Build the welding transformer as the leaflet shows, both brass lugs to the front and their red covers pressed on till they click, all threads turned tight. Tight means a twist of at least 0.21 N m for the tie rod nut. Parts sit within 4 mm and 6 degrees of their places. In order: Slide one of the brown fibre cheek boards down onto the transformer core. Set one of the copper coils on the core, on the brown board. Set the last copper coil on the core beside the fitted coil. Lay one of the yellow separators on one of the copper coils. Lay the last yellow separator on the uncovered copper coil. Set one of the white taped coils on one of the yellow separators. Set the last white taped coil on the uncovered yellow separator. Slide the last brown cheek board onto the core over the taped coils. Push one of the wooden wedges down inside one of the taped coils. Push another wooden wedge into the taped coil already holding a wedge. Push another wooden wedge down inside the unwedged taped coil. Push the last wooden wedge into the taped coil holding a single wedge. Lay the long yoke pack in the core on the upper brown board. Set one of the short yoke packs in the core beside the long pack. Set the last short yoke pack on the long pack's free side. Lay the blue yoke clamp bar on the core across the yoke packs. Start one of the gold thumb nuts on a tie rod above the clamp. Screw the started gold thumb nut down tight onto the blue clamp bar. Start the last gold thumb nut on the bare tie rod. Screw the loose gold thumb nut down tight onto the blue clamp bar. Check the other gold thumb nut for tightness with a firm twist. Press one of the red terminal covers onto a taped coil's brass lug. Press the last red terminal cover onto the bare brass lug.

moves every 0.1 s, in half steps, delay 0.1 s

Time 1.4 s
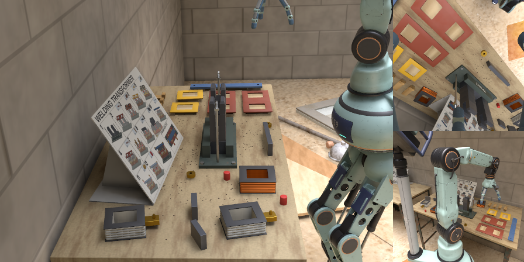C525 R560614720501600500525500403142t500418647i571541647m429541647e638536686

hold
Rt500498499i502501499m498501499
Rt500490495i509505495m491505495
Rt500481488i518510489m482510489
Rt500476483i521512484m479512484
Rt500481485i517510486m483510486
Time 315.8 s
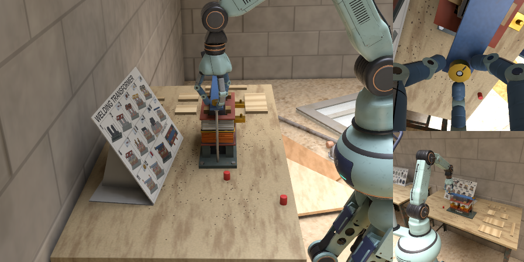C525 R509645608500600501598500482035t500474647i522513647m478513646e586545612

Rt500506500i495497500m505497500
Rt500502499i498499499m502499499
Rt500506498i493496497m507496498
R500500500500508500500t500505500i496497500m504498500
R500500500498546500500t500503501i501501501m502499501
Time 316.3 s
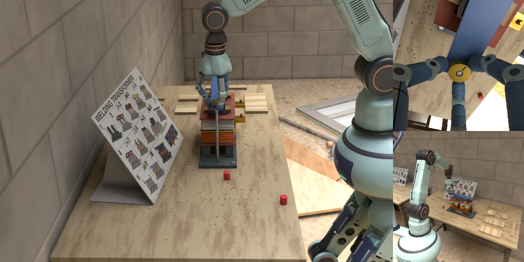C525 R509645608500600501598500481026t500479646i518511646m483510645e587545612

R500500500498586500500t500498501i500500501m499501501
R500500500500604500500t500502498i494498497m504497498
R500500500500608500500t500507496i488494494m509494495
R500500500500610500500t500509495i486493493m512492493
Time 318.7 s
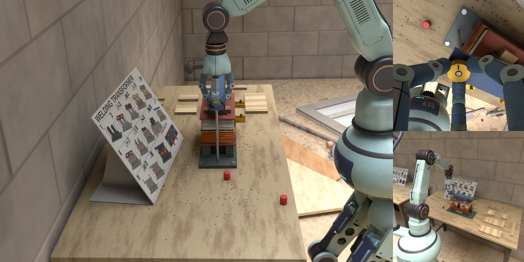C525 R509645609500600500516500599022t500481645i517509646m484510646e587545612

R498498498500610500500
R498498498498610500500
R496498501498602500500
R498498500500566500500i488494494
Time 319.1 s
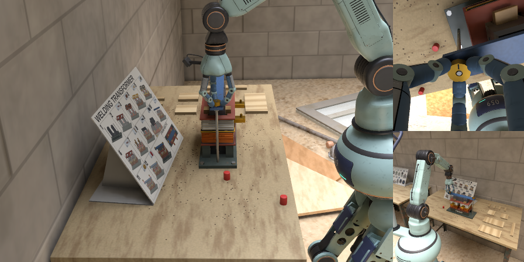C525 R509645608500600500588500547022t500481645i518509646m485510645e587545612

hold
hold
Rt500506497i490495495m509493495
Rt500505498i492496496m507494496
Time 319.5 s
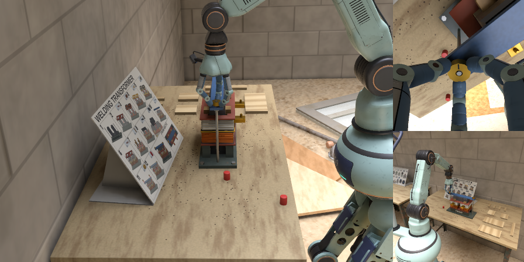C525 R509645608500600500596500529022t500481645i517509646m485510645e587545612

Rt500502499i497498499m503498499
R498498500500492500500t500499500i501500500m499501500
R498498500500454500500t500497500i503501500m498502500
R500498500500414502500t500497500i503501500m498501500
R500500500500394502500
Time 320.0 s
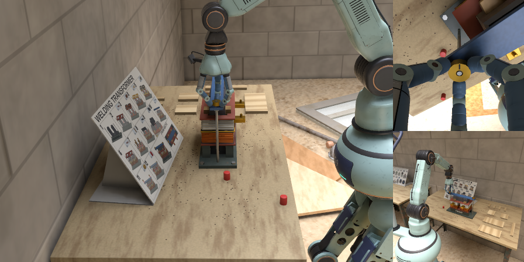C525 R509645608500600500586500551027t500479645i520511646m482511646e587545612

R500500500502392500500
R500500500502392500500t500498500i501501500m498501500
R500500500500390500500m498501500
R500500500500390500500m498501500
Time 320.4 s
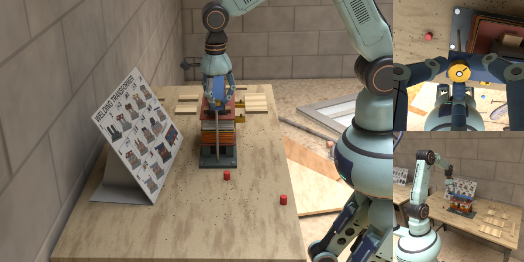C525 R509645608500600500521500598031t500477645i521511646m481512646e587545612

R500500500500392500500t500499501
R500500500500390500500t500499501
R500500500502390500500t500499501m499500500
R500500500502392500500
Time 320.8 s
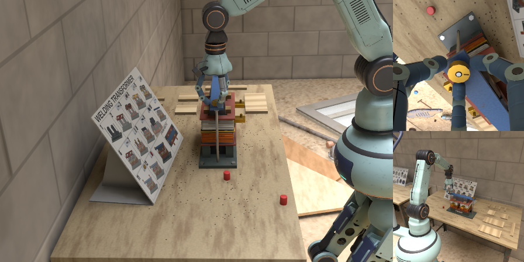C525 R509645608500600500442500582033t500475646i522512646m479513646e587545612

R500500500500390500500
R500500500500390500500i501501500
R500500500500390500500
R500500500500390500500
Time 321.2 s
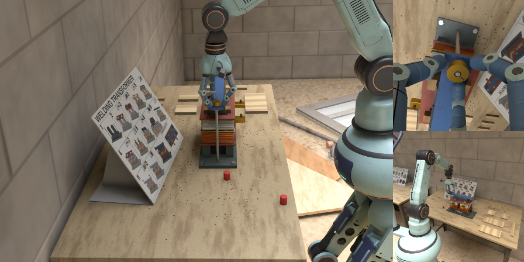C525 R509645608500600500401500513034t500475647i522512646m479513646e587545612

R500500500502392500500
R500500500502392500500
R500500500500390500500
R500500500500390500500
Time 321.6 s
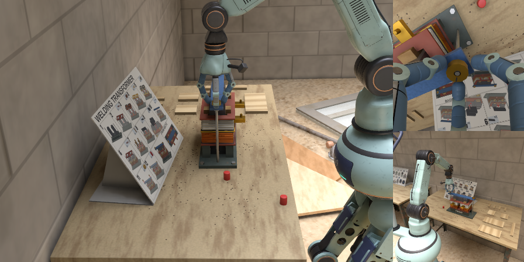C525 R509645608501600500424500436035t500475647i522513646m479513646e587545612

R500500500500390500500
R500500500500392500500
R500500500500392502500
R500500500500390502500
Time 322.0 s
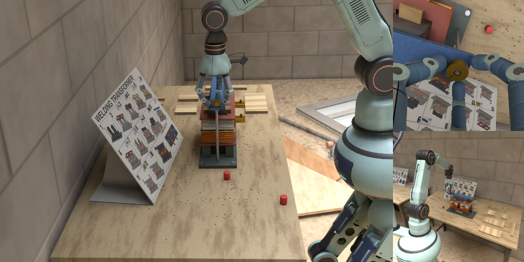C525 R509645608501600500496500400035t500475647i522513646m479513646e587545612

R500500500502390500500
R500500500502390500500
R500500500500392500500
R500500500500392500500
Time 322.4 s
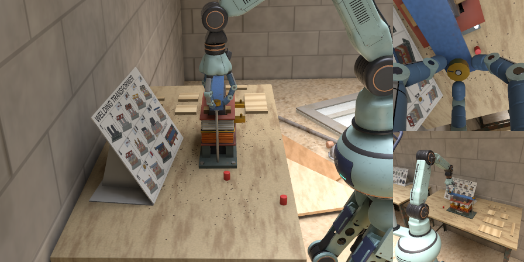C525 R509645608501600500564500423035t500475647i522513646m479513646e586545612

R500500500500398502500
R500500500500436502500
R500500500500478500500
hold
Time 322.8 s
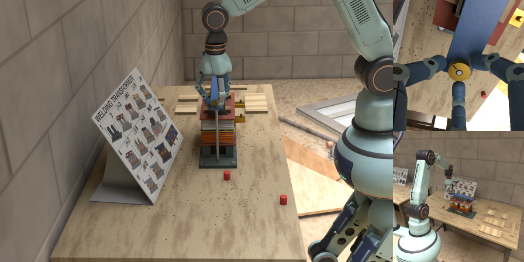C525 R509645608500600500598500481035t500475647i522513646m479513646e587545612

hold
Rt500506500i495498500m504497500
R500502500t500502500i498499500m501499500
Rt500508497i490495496m509494496
